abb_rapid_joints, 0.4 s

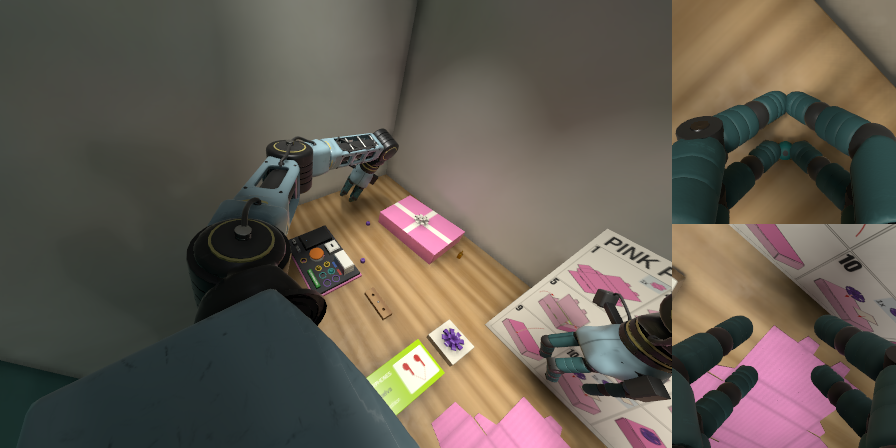R joints 82 25 -82 92 -97 94 -63, 478 -55 116, 0 0 -100, 65 -76 0, 36, tips 19 -26 131, 19 26 131, -19 26 131, -19 -26 131. L joints 73 63 -82 58 67 -97 -140, 448 592 60, -30 31 -90, 71 71 1, 0, tips 19 8 131, 19 -5 132, -19 -10 132, -19 12 131. Torso joints 642. Base. Head 60 46. Camera 96 71 563, 35 60 -72, 86 -51 0
T_ROB_R: MoveAbsJ [81.9,24.5,-82.3,92.1,-97.4,94.4,-63.4], vmax, fine, tool0;
T_ROB_R: g_MoveTo 36.3;
T_ROB_R: Set_thumb [18.5,-26.4,131.2];
T_ROB_R: Set_index [18.6,26.2,131.1];
T_ROB_R: Set_middle [-18.6,26.1,130.9];
T_ROB_R: Set_ring [-18.6,-25.9,131.0];
T_ROB_L: MoveAbsJ [73.4,62.9,-81.5,58.2,66.9,-96.9,-139.5], vmax, fine, tool0;
T_ROB_L: g_MoveTo 0.0;
T_ROB_L: Set_thumb [18.5,7.5,131.2];
T_ROB_L: Set_index [18.6,-4.8,131.6];
T_ROB_L: Set_middle [-18.6,-9.7,131.7];
T_ROB_L: Set_ring [-18.6,12.0,131.5];
Set_torso [642.3];
Set_base [0.0,0.0,0.0];
Set_head [59.6,46.0];

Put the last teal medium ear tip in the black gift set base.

T_ROB_R: MoveAbsJ [81.9,24.5,-82.3,92.0,-97.4,94.4,-63.5], vmax, fine, tool0;
T_ROB_R: g_MoveTo 36.0;
T_ROB_R: Set_thumb [18.5,-25.7,130.8];
T_ROB_R: Set_index [18.6,26.4,131.1];
T_ROB_R: Set_middle [-18.6,26.4,130.8];
T_ROB_R: Set_ring [-18.6,-25.8,130.9];
T_ROB_L: MoveAbsJ [71.9,82.1,-77.9,96.9,75.8,-107.4,-116.2], vmax, fine, tool0;
T_ROB_L: Set_thumb [18.5,4.4,129.9];
T_ROB_L: Set_index [18.6,2.8,129.1];
T_ROB_L: Set_middle [-18.6,-2.7,128.7];
T_ROB_L: Set_ring [-18.6,5.5,129.4];
Set_head [59.5,46.0];
